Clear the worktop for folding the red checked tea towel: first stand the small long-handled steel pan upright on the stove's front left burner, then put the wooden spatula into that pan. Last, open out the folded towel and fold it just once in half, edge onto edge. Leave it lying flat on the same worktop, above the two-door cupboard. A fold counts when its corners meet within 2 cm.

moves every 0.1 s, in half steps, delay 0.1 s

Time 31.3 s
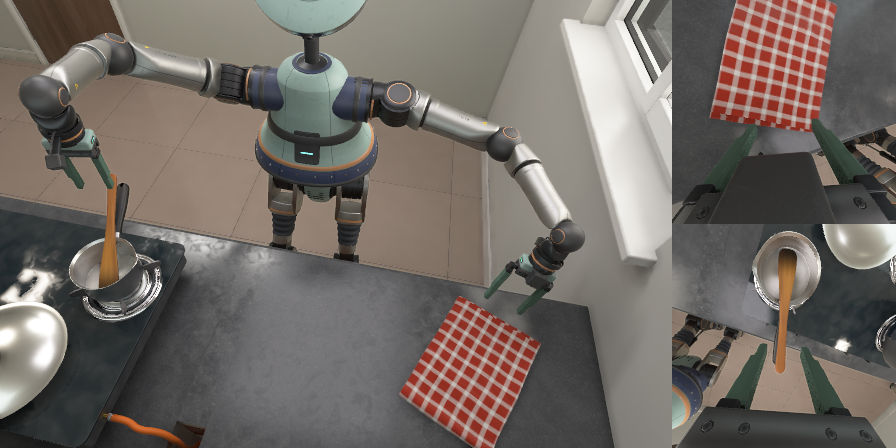C553 R375668399491599505401491489048e377629464 L610734362469592477410479539080e610674443

L494510472498520483500e482490471
L498506474498518483500e484490474
L498502476496516484500e488492477
L500498479498514488500e487490480
L502496483499510489500
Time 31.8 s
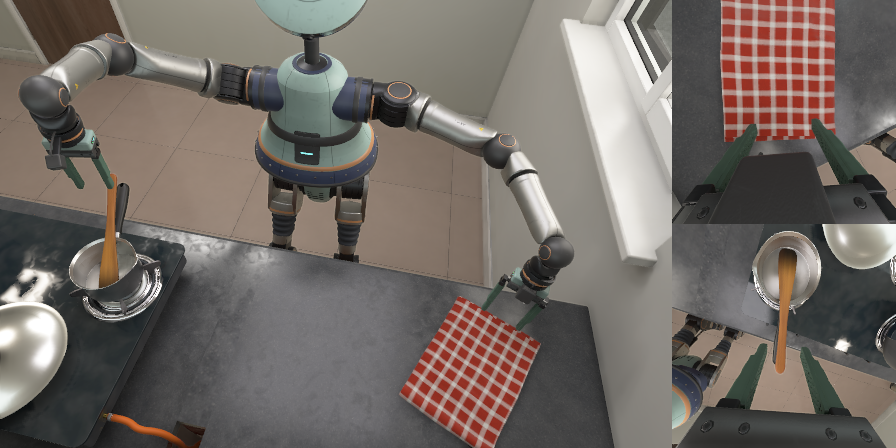C553 R375668399491599505401491489048e377630464 L609736354480596479417494555080e606671435

L502496487497508490500
L502498492499506494500
hold
L499500498499502498500
L499500498
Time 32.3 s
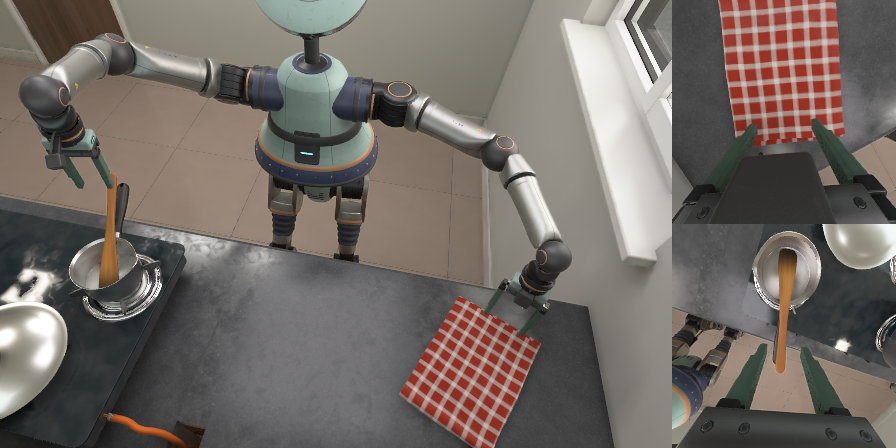C553 R375668399491599505401491489048e377630464 L609736352484597480420499560080e605671434

hold
hold
L500518500500498500481
L502538499501498502460
L503556496
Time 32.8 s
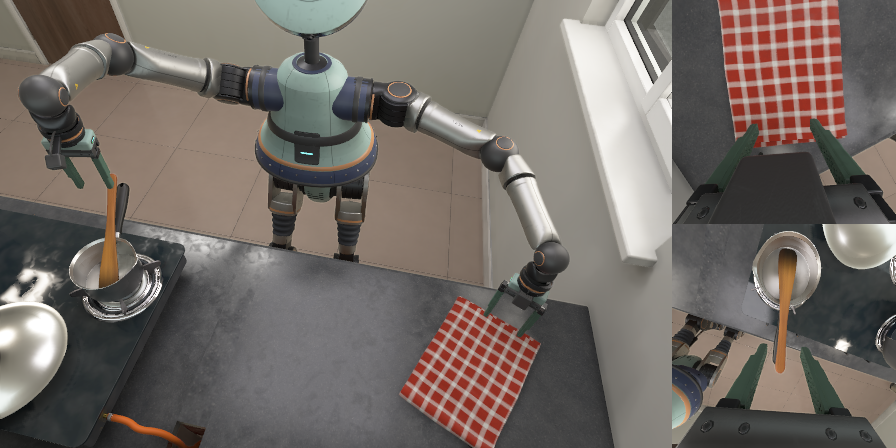C553 R375668399491599505401491489048e377630464 L609740352484597479420500560067e604672433

L501562497
L499552498
L502532499
L500516500
hold
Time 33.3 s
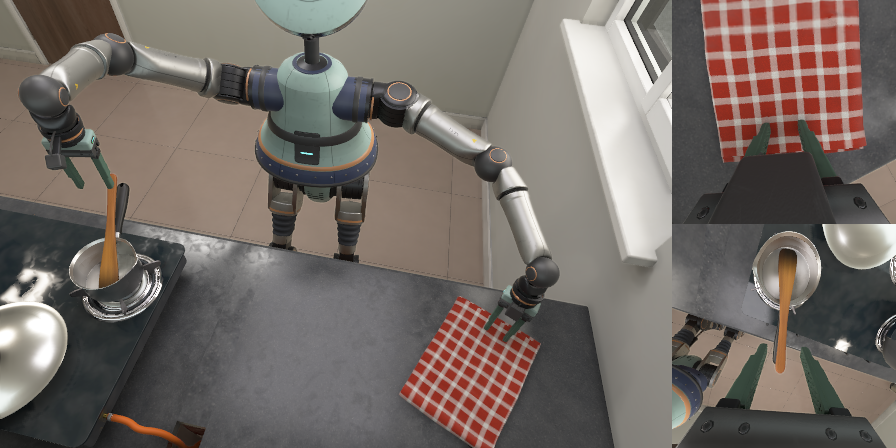C553 R375668399491599505401491489048e377630464 L610751351484597479420499560040e602677431

L500500500
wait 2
L500504500
L501508497
L501510497
L501510497
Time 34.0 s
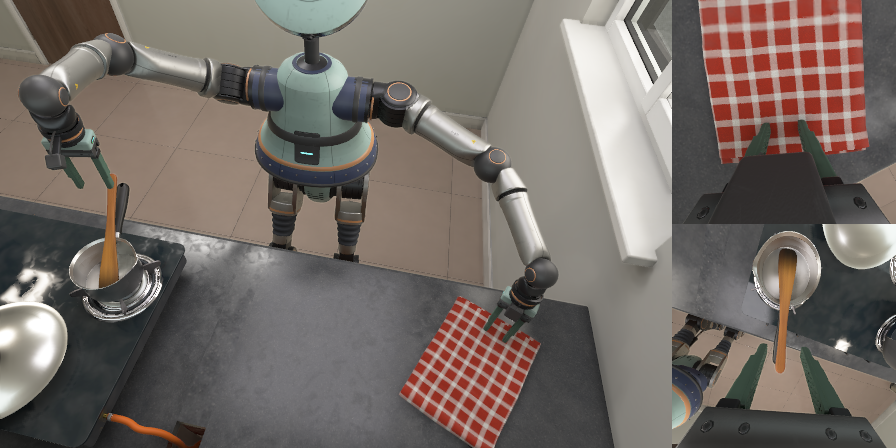C553 R375668399491599505401491489048e377630464 L610752351484597479420499560040e601678430

L499510498
L500500500
hold
L500502500
hold
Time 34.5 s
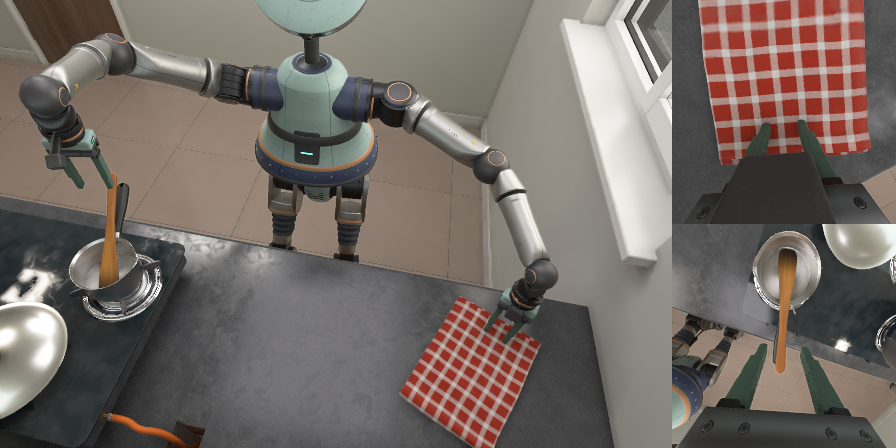C553 R375668399491599505401491489048e377630464 L610753351484597479420499560040e601678430

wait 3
L498504501
hold
L500506500
L500506500500500500490
L498506501500500500490
L500506500502500499490
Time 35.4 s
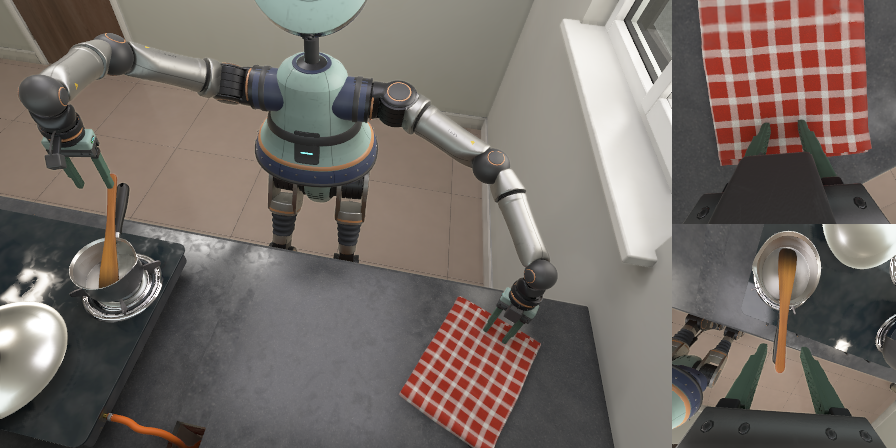C553 R375668399491599505401491489048e377630464 L609753351484596479420500559032e601678430

L500508500
L500508500500500500490
L500508500500500500490
hold
hold
L501508502500500500493
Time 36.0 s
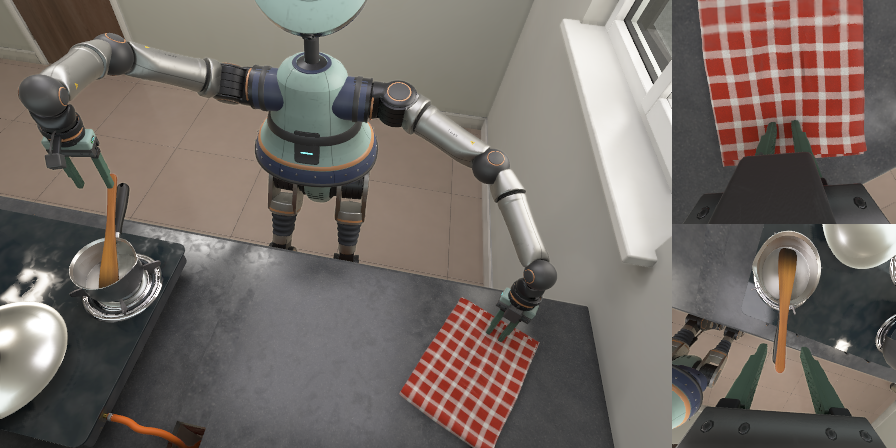C553 R375668399491599505401491489048e377630464 L609753351484597479419500559022e601678430

hold
hold
hold
L502508499502500499492
L502508499502500499492
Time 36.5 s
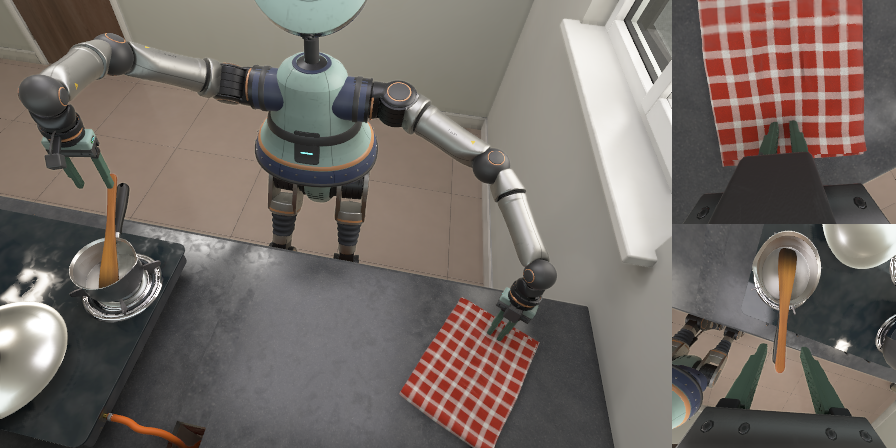C553 R375668399491599505401491489048e377630464 L609753351484596479419500559011e601678430

hold
L500502500500500500503
hold
hold
hold
